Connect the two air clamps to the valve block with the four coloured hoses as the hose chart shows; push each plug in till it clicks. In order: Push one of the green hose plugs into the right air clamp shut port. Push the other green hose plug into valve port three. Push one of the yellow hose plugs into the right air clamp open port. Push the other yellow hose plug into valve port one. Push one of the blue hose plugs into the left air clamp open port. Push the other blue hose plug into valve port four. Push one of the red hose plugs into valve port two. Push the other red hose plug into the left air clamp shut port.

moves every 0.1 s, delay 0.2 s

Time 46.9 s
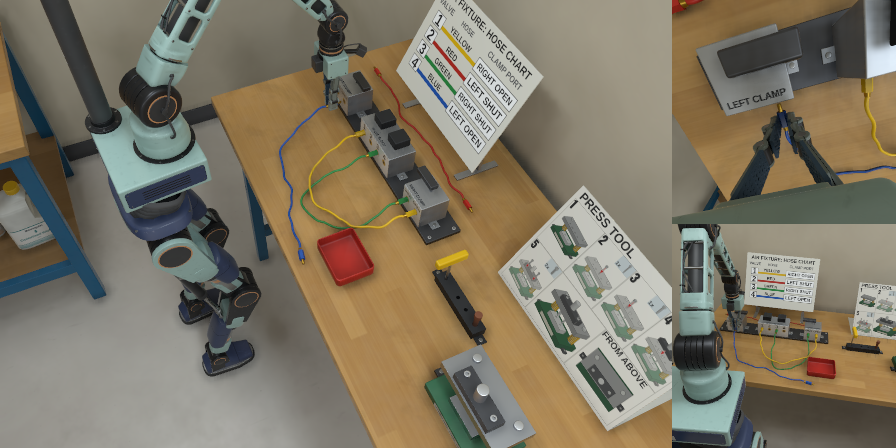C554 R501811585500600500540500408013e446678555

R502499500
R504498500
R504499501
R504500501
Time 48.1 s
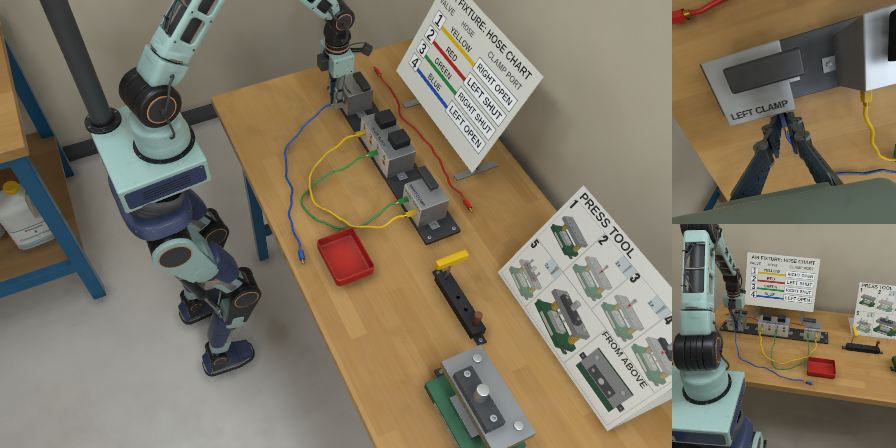C554 R504810586499600499541500409013e449681556

R512500505
R510500504
R502499500
R497499498
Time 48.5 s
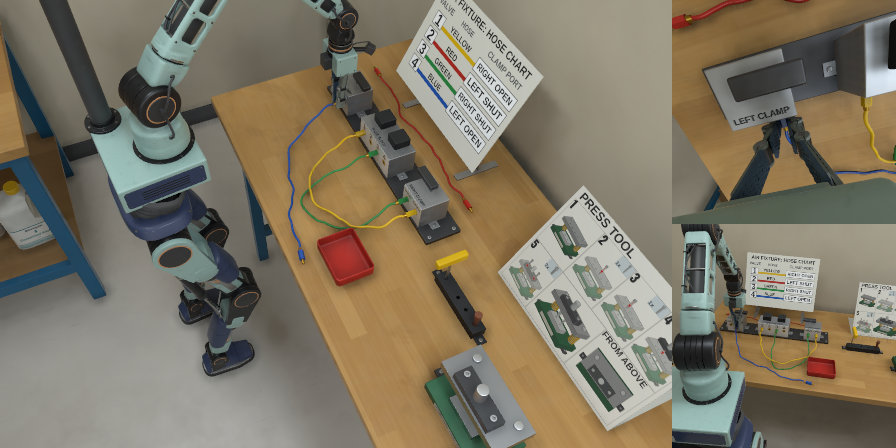C554 R506810587498600499541500409013e450682557

R495499497
hold
hold
R498499499499501501517
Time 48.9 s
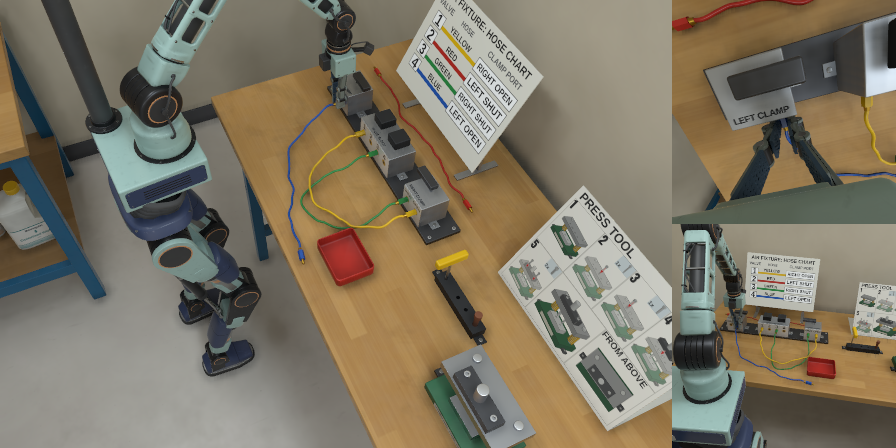C554 R506810587501600500541500409013e449680556

R500499499
R500499499500500500500
R501500500
hold
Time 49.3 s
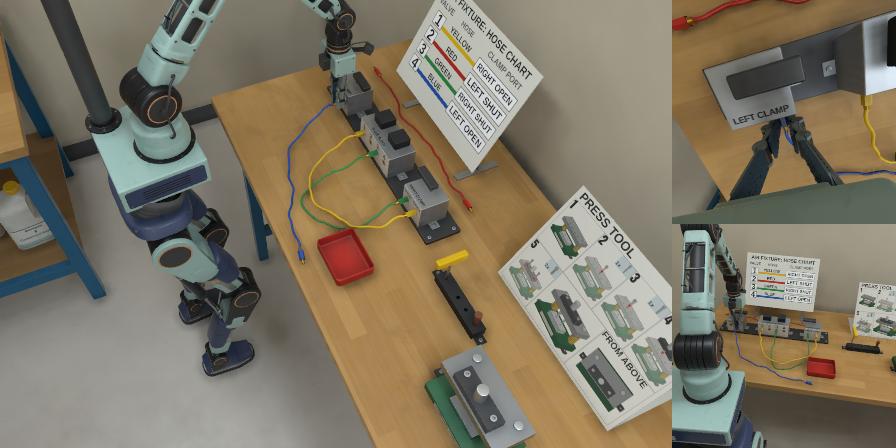C554 R505810586500600499540500408020e449680556

hold
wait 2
R497488499500500500492
R494475495500501500500
R490470482500506500500
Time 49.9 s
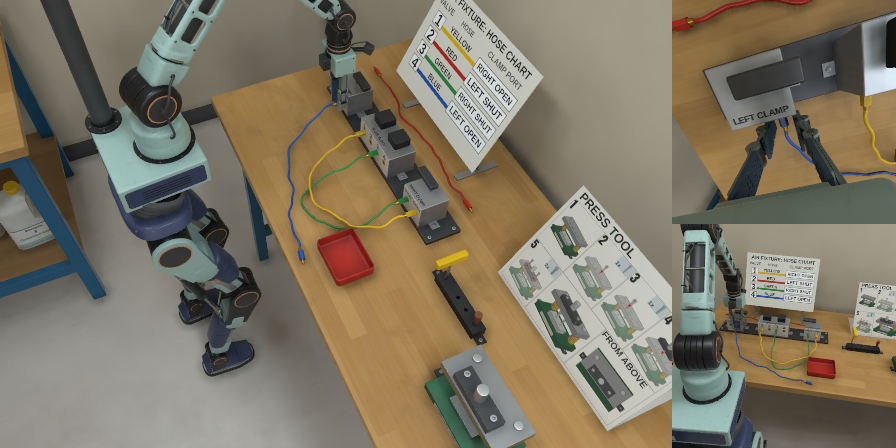C554 R506810586500600500540500408030e449680556

R488473468500511500500
R489482456500516500500
R490492449500520501500
R490499449500522501500
